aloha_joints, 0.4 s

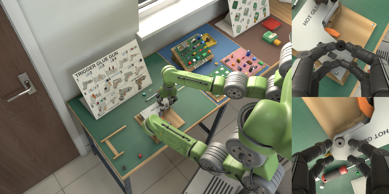R joints -16 -3 65 25 29 -102 0, 537 -83 813, 5 -4 -100, 68 74 0, 29, tips 18 -22 147, 18 22 147, -18 22 146, -18 -22 146. L joints -2 -32 80 35 58 -89 36, 472 57 815, 14 -51 -85, -97 -25 -1, 14, tips 18 15 146, 18 -14 146, -18 -6 142, -18 6 142. Torso joints 747. Base. Camera 122 643 2009, 36 -46 -81, -80 -61 0
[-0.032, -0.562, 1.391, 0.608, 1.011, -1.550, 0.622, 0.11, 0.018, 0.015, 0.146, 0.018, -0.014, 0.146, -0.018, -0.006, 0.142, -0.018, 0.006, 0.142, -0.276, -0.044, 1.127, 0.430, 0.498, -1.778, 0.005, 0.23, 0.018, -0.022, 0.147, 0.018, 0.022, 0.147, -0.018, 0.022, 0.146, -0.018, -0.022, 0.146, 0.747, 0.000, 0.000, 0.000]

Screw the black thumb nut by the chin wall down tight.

[-0.032, -0.558, 1.384, 0.604, 1.012, -1.546, 0.617, 0.00, 0.018, 0.005, 0.142, 0.017, -0.001, 0.141, -0.018, -0.002, 0.141, -0.018, 0.001, 0.141, -0.279, -0.033, 1.044, 0.540, 0.549, -1.784, -0.958, 0.23, 0.018, -0.022, 0.147, 0.018, 0.023, 0.146, -0.018, 0.022, 0.146, -0.018, -0.022, 0.146, 0.747, 0.000, 0.000, 0.000]
